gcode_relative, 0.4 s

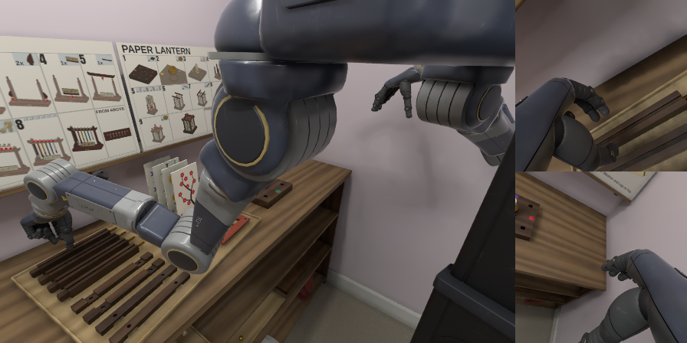R 338 -456 346, 0 0 -100, 100 0 0, 96, tips 15 -12 123, 21 106 124, 4 106 125, -13 107 122, -28 104 102. L 560 491 59, 0 0 -100, -89 -46 0, 38, tips 15 -20 124, 24 -73 125, 6 -73 125, -10 -40 66, -22 -39 59. Base. Camera -128 366 498, 76 -50 -41, -54 -84 3

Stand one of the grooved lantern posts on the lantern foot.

T2 G91 G1 X1.0 Y-0.6 Z-11.5 A0.6 B-0.3 C-0.5 S28.6
T2 M100 (thumb) 0.1 -3.7 -0.5
T2 M100 (index) -0.6 2.5 -0.5
T2 M100 (middle) 0.1 2.0 -0.5
